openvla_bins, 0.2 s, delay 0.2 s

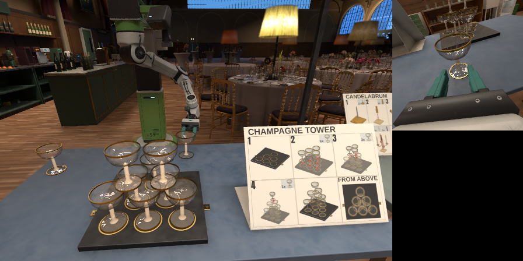R -41 33 1011, -11 67 -73, -99 -4 11, 46. Base. Camera 487, -1 -92 -38

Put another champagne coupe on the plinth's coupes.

126 141 113 128 128 128 125 128 128 128
